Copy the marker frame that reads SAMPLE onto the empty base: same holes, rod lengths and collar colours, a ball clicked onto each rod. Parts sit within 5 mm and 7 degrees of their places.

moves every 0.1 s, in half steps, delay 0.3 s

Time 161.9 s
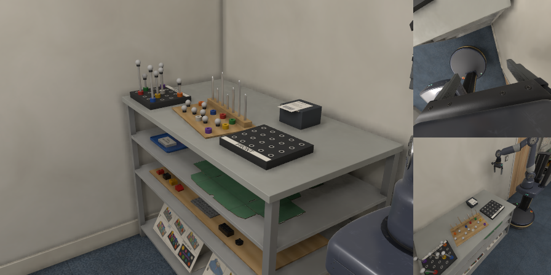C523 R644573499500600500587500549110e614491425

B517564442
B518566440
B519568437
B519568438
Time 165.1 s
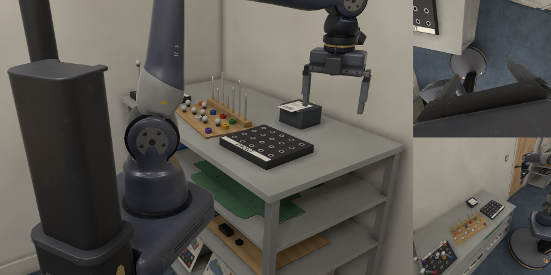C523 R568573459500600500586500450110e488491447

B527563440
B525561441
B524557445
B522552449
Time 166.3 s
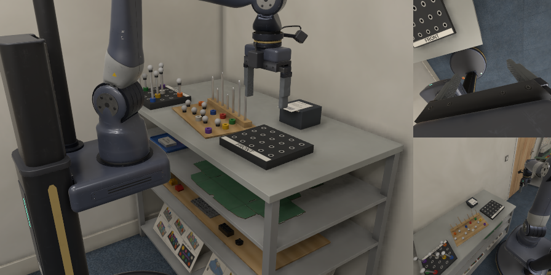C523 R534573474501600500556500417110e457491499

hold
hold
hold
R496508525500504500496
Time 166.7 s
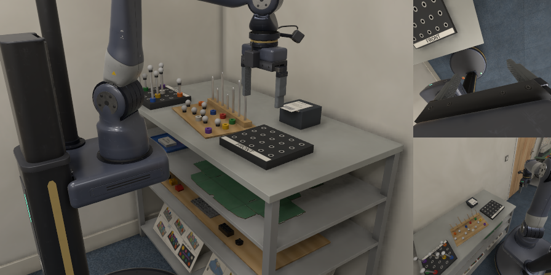C523 R533573475500600500554500416110e456491502

R492520550500506500489
R488530577500508500500
R486536594500512500493
R484538602500514500500
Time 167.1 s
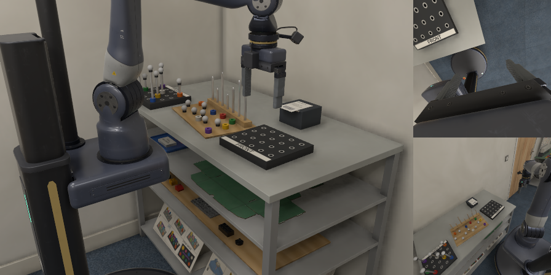C523 R532575478500600500552500415102e456491503

R485540600500512500493
R484540602500512500500
R485538600501512498493
R486540601503514499500
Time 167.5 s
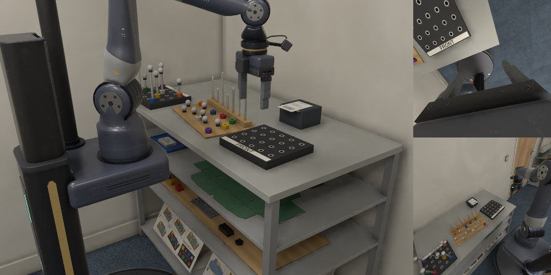C523 R529583498500600500545500411088e453490507

R486540601502514501494
R486540603502512501500
R484540602503512499493
R485540600501514498500
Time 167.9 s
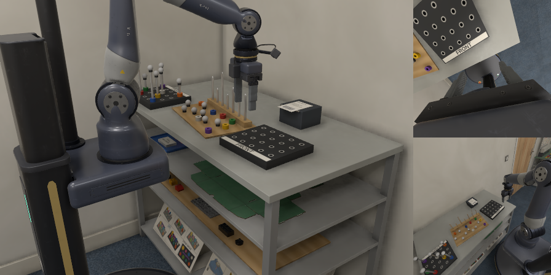C523 R526591520500600499536499407073e453490511

R486542603500514500493
R486540603502512501500
R486540601503512499493
R486540601503512499500
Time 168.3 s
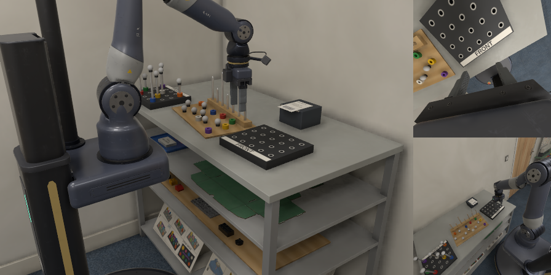C523 R522600542501600499526499404060e458491517

R486540603502512501493
R486540601502514501500
R486544601503514499494
R487550595503512499500
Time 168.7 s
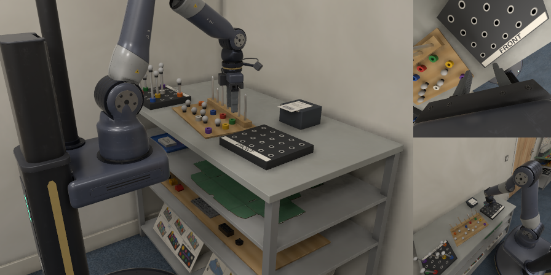C523 R519609564500600499517499402046e465495527

R487556586500510500500
R490556563500508500500
R495548536
R500528513503502499500
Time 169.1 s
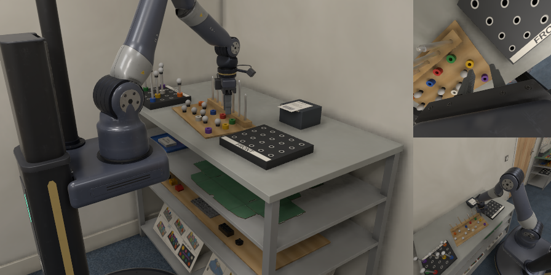C523 R516620586500600499508499400037e471501541

hold
hold
hold
hold
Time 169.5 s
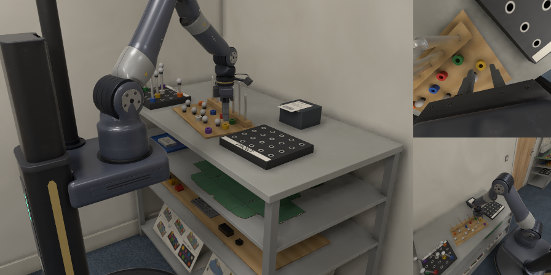C523 R515628593500600499505499400037e475508550

hold
hold
R499498497
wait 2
R499516502
R497534505
R497542505
R499536502
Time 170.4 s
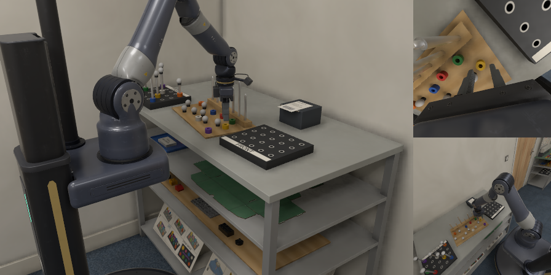C523 R515628593500600500505500400037e475508550

R500520500
R499506497
hold
R499498497500500500478
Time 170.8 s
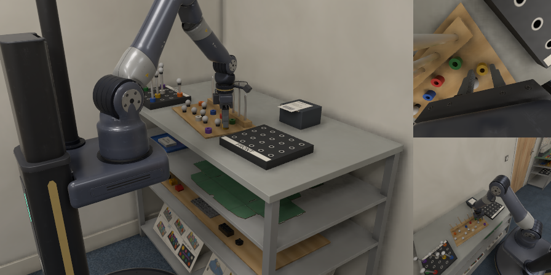C523 R515636594500600500505500400037e479512554

hold
hold
hold
hold
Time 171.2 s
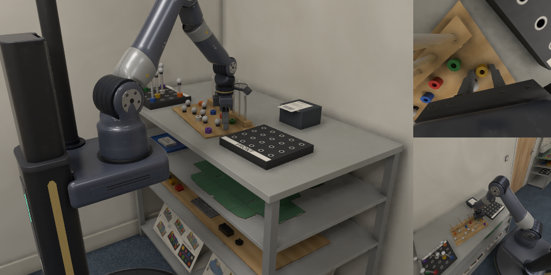C523 R515637594500600500505500400034e479512555

hold
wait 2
R503480495
R511460488500496500500
R529450470500490500500
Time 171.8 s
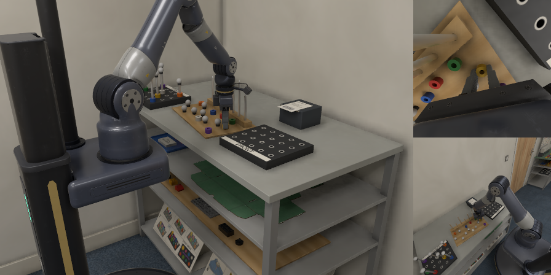C523 R515637594500600500505500400023e479512555

R549452453500484500500
R562460440500482500500
R567468435500480500500
R567478435500478500500
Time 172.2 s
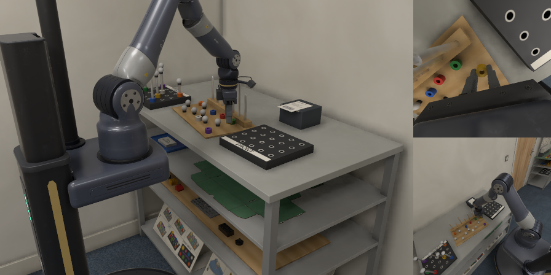C523 R519629590500600500510500400023e478509550

R567482435500478500500
R568492434500478500500
R566504437498480499500
R546518454498484499500
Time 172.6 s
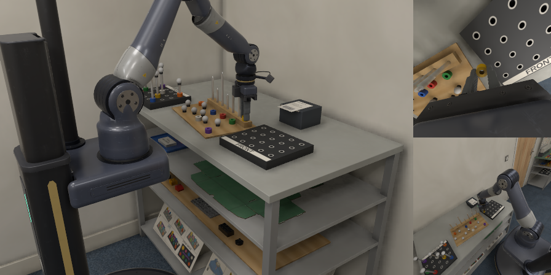C523 R534623576500600500525500403023e482507541

R524526474
R510518489500496500500
hold
hold
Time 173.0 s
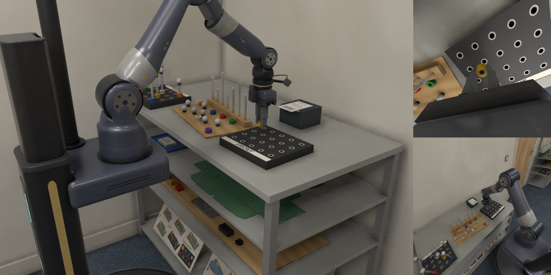C523 R546625565500600500538500407023e489509536

hold
hold
hold
R497500501
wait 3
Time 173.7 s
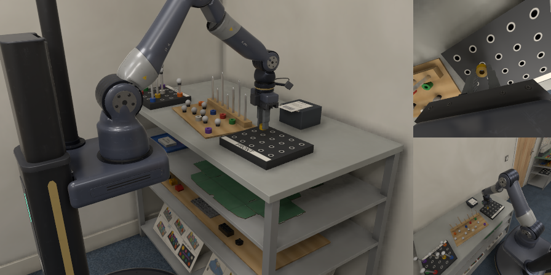C523 R546626564500600500539500408023e491511536

R499510497
R500520496
R500524496
R499522497
R499512497
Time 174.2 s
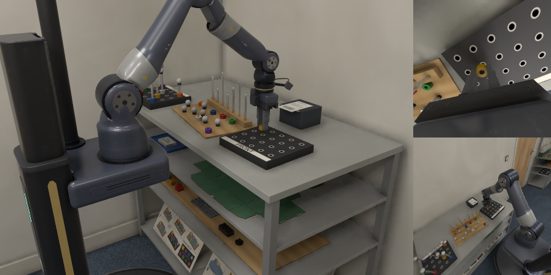C523 R546627565500600500539500408023e491511536

hold
hold
R498500499
R498500499500500500512
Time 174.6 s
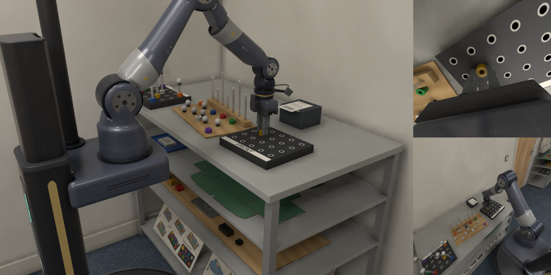C523 R546632564500600500539500408023e493513537

hold
hold
hold
hold
hold
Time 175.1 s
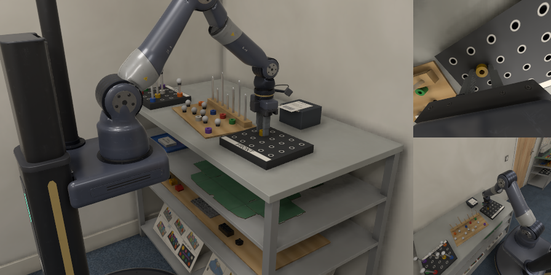C523 R546632564500600500539500408035e493513537

R496474500
R487452504
R454450519501496498500
R421460531500492500500
R401472539500490500500
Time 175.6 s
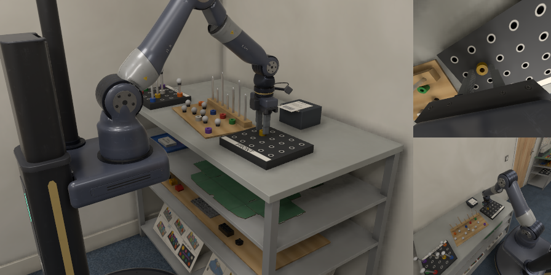C523 R546629564500600500539500408035e492512537

R398486542500488500500
R398496542500488500500
R398500542499490502500
R398508542502490501500
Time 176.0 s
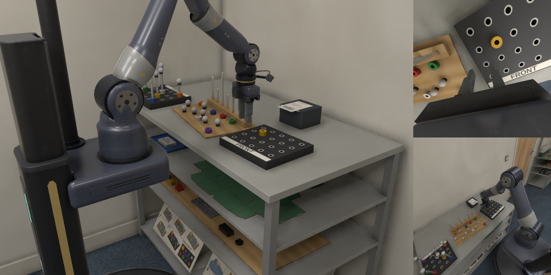C523 R529621572500600500544500410035e480504537

R403518540502490501500
R427528528500492500500
R456534516
R480524508501498503500
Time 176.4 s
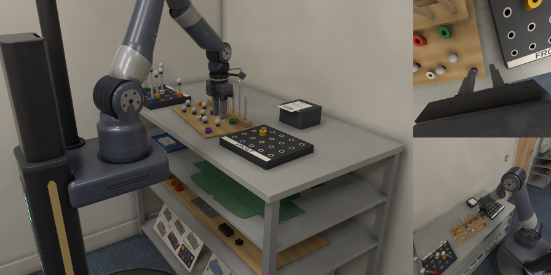C523 R506622581501600500551500414035e469500540

hold
R501500498
hold
hold
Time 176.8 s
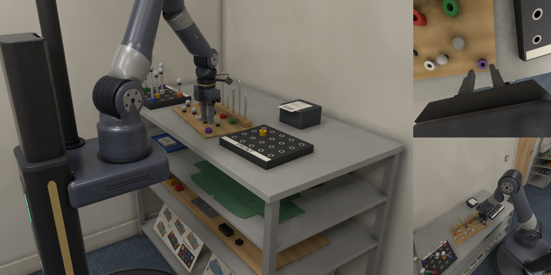C523 R498628585500600499554500416035e466501545

hold
R501500498
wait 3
R502516496
R500534496
R500542496
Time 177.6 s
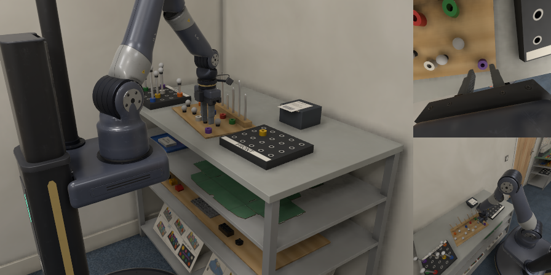C523 R498628585500600500554500416035e467501546

R499536497
R501522498
hold
hold
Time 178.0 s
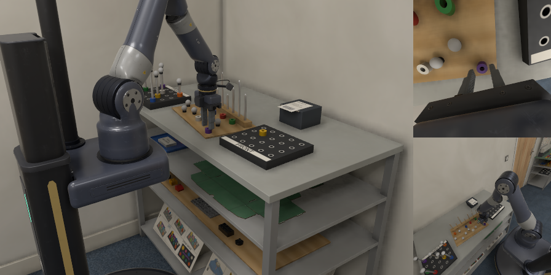C523 R498634584500600500554500416035e470504549

R499498497501500498480
hold
R498498499500500500500
hold
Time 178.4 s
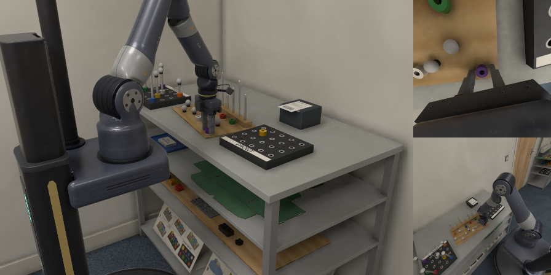C523 R499637584500600500554500416035e471506551

hold
hold
R503478495
R508456488
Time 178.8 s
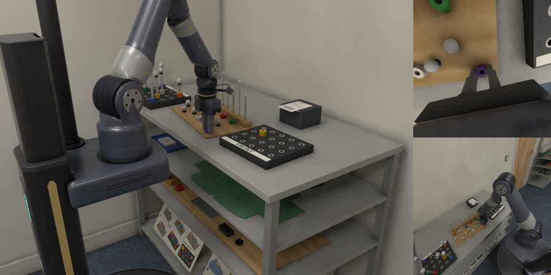C523 R498637584500600500554500416025e471506551

R524444467
R541444447
R553456431
R560468423
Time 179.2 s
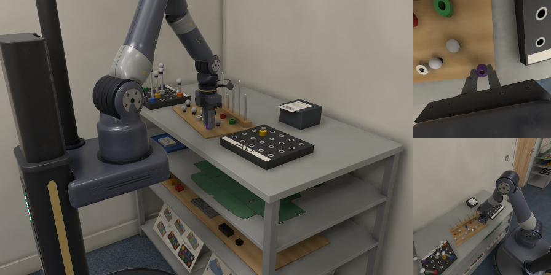C523 R500631582500600500554500416025e469503547

R561482421
R562490419
R562494419
R563494420
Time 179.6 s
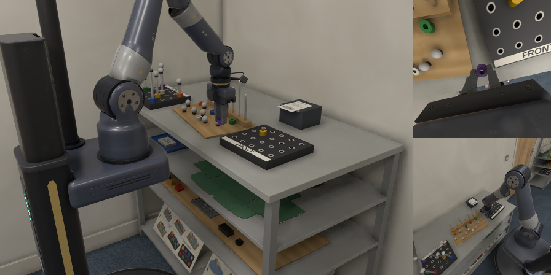C523 R512622568500600500554500416025e469498536

R563494420
R564496418
R563498420
R563500420
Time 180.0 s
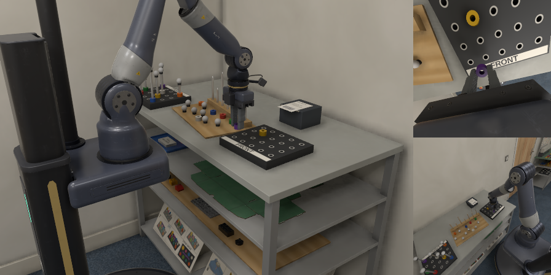C523 R525621550500600500554500416025e474498528

R561508421
R557518424
R541528447
R524532470
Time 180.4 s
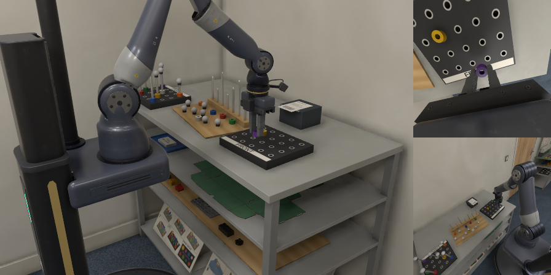C523 R539621533500600500554500416025e481501520

R509520487
hold
hold
hold
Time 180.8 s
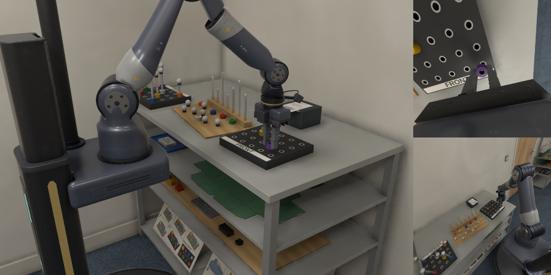C523 R547627523500600500554500416025e490505516

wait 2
R500510500
R502522501
R503526499
R501522498
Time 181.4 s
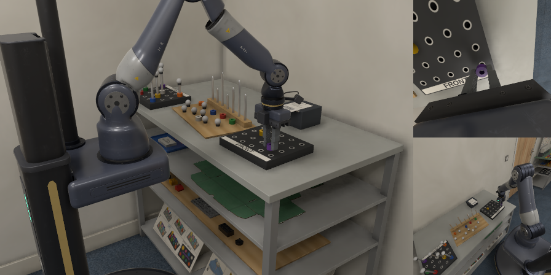C523 R547627523500600500554500416025e490506516

R498512499
hold
hold
R498500499500500500510
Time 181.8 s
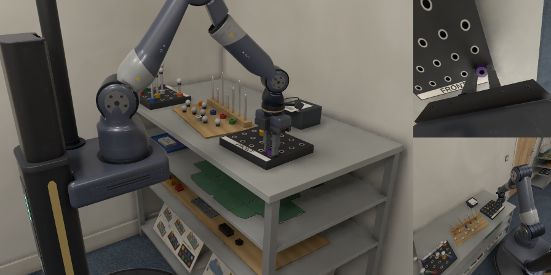C523 R548632523500600500554500416025e494508516

hold
hold
hold
hold
